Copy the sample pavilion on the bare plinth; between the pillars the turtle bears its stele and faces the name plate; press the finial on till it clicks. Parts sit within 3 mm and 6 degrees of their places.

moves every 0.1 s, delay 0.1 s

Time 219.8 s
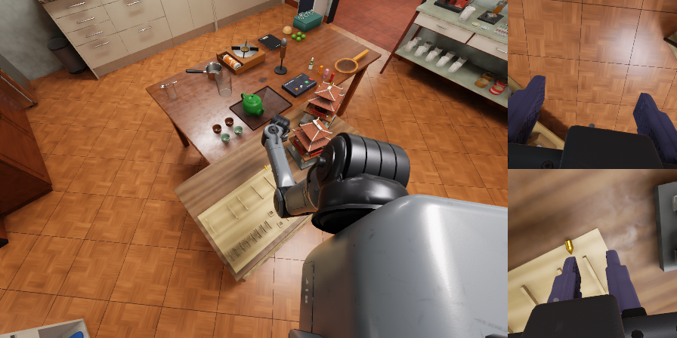C560 R524724397498599513592497539029e528655304 L440693122500600500518500598094e515658167 E420560

R485547481494501502500e478495500
R490544487e485495505
R495539492498500500500
R497530496
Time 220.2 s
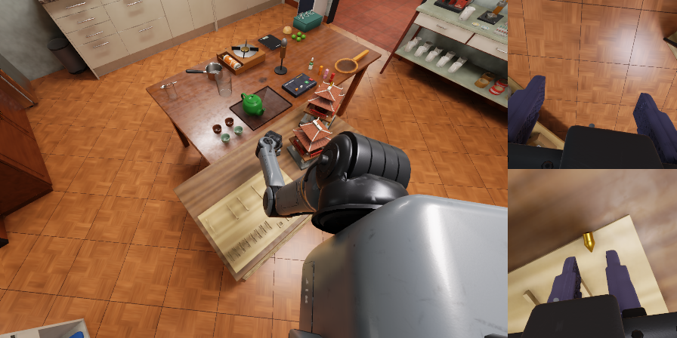C560 R520741392496600508592500539029e521653306 L440693122500600500518500598094e515658167 E420560

R499519500
R500510500
hold
hold
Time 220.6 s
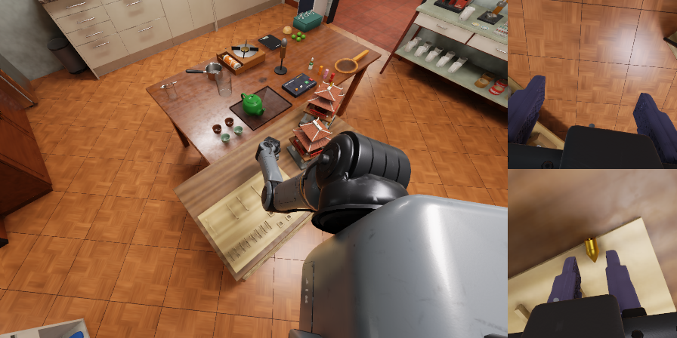C560 R520747392496600508592500539029e521652309 L440693122500600500518500598094e515658167 E420560

hold
R501510500500499500500
R501519500500498500500
R500518501
R500513501
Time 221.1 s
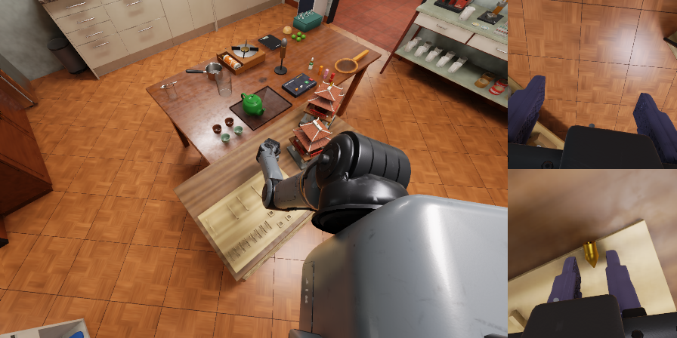C560 R520752392496600508591500540029e522651312 L440693122500600500518500598094e515658167 E420560

R500507500
hold
hold
R500500500
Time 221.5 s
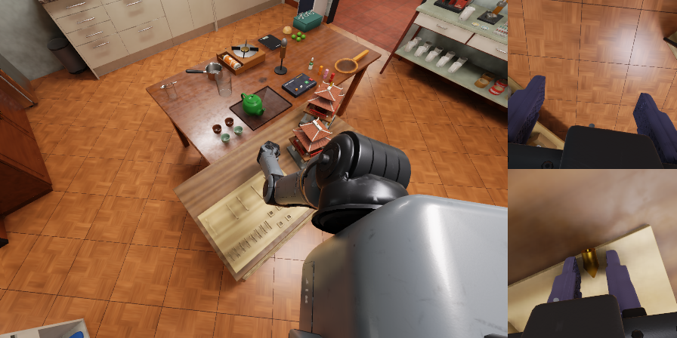C560 R520755392496600508591500541029e522651313 L440693122500600500518500598094e515658167 E420560

R500500500500500500471
hold
hold
hold
hold
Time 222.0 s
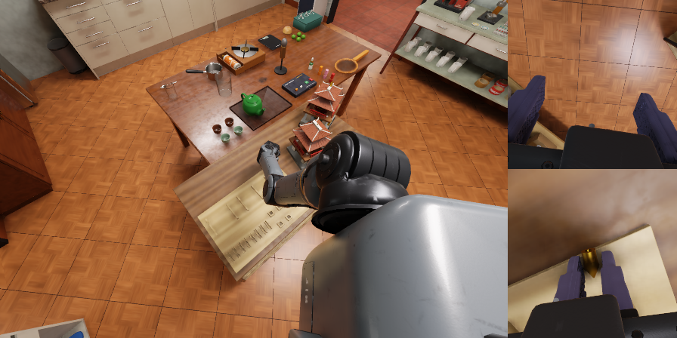C560 R520755392496600508591500541015e522651313 L440693122500600500518500598094e515658167 E420560

hold
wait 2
R500487500
R501473500
R503462501
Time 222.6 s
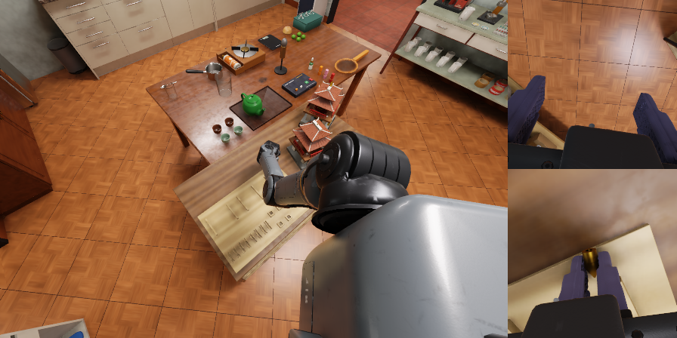C560 R520751392496600508591500540014e521652309 L440693122500600500518500598094e515658167 E420560

R506455503500499499500
R508459504501495498500
R509469504502491496500
R509476504502488495500
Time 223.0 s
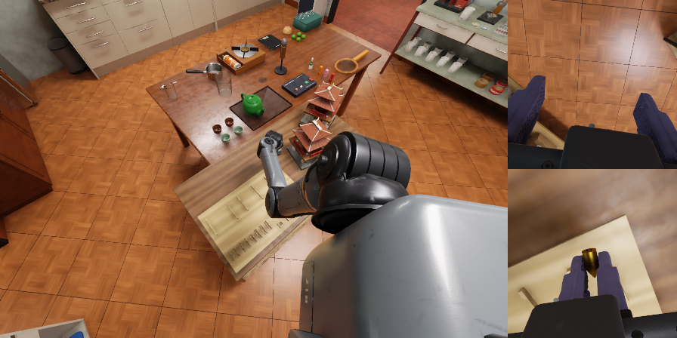C560 R523733394498600510589497545014e527655303 L440693122500600500518500598094e515658167 E420560

R508480504503485494500
R509482504504484493500
R510484504503484492500
R511483505503484492500e522502501
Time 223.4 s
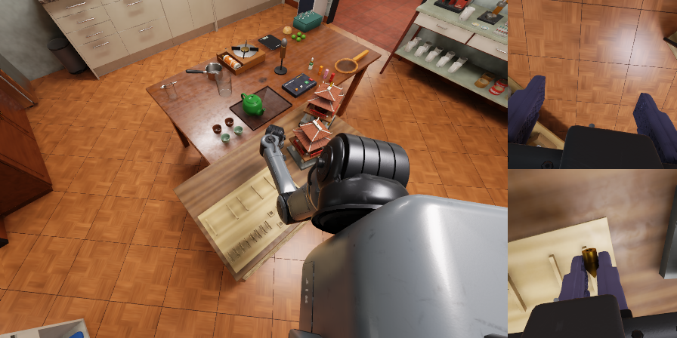C560 R527724395506599515576486563014e537656301 L440693122500600500518500598094e515658167 E420560

R511483506503484492500
R511483506502485491500
R513484506502485491500
R514484507502485491500
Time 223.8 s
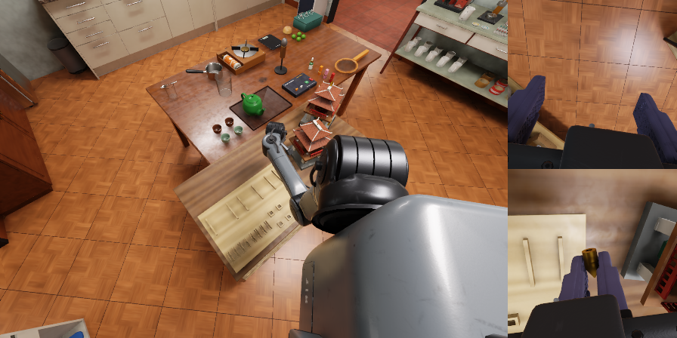C560 R532716398515597521556474579014e548656302 L440693122500600500518500598094e515658167 E420560

R514485507502485490500
R515485507502485489500
R515485507501486489500
R515486507501486489500
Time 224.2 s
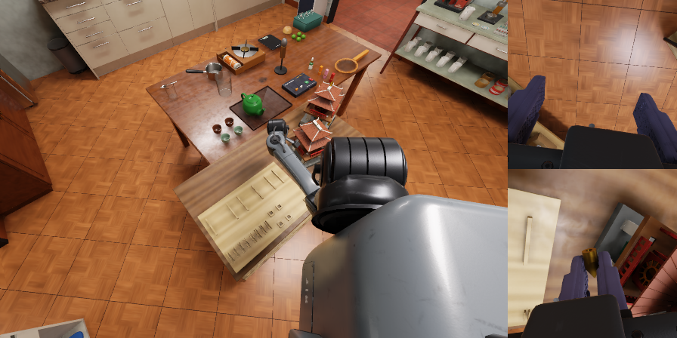C560 R539709401524593528531465588014e562653305 L440693122500600500518500598094e515658167 E420560

R515486508501486489500
R516487507500487489500
R516487508500487488500
R517487508500487487500
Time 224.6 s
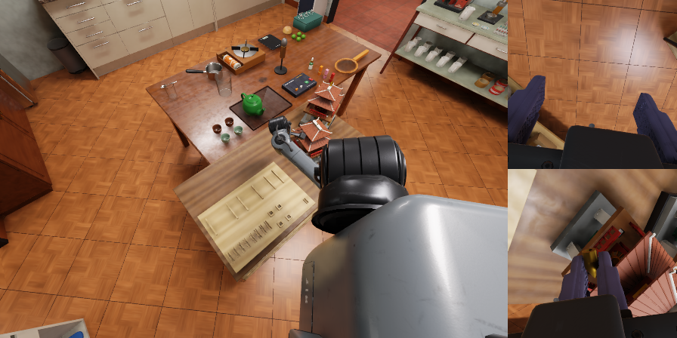C560 R545703404534587535505461592014e573648310 L440693122500600500518500598094e515658167 E420560

R518488508500488487500
R517488508500488487500
R517488508500489486500
R517487508500490486500
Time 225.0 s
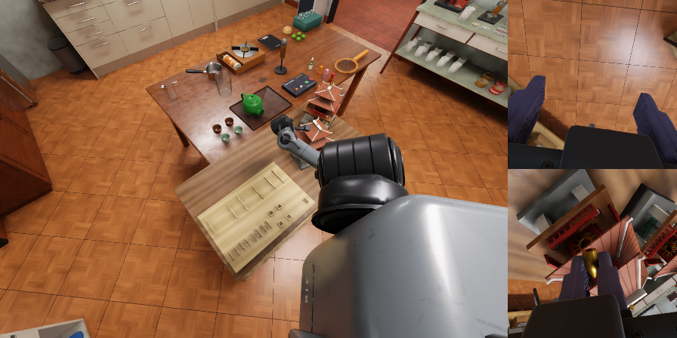C560 R553698408544579542480463591014e585640316 L440693122500600500518500598094e515658167 E420560

R518487508500490485500
R517488508499490485500
R517488508499491485500
R517487508500492484500
